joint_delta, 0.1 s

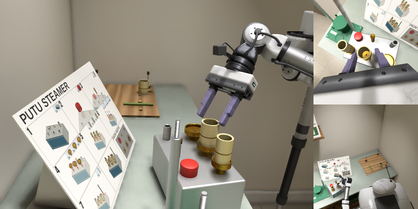R joints -115 86 69 130 115 92 -63, 539 389 203, 38 50 -77, 80 -60 0, 53. Torso joints 606. Camera 585 1030 473, 13 -92 -37, -99 -16 6

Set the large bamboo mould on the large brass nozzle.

R539532460515459534460512
